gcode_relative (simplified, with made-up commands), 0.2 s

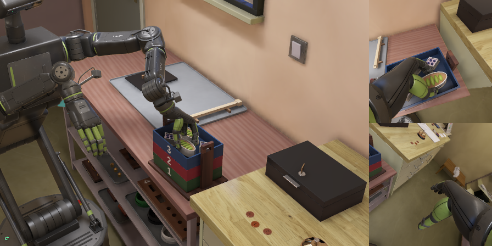R 559 -29 274, 0 0 -100, 100 0 0, 96, tips 15 -12 123, 21 106 124, 4 106 125, -13 107 122, -28 104 102. L 632 285 160, 39 -24 -89, -9 -97 22, 38, tips 14 -20 124, 23 -72 125, 6 -74 125, -10 -43 56, -22 -42 51. Base. Camera 1657 -608 1108, -64 55 -54, 65 76 0

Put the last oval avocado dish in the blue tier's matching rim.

T2 G91 G1 X0.5 Y-0.1 Z-1.5 A0.0 B0.0 C0.0 S23.7
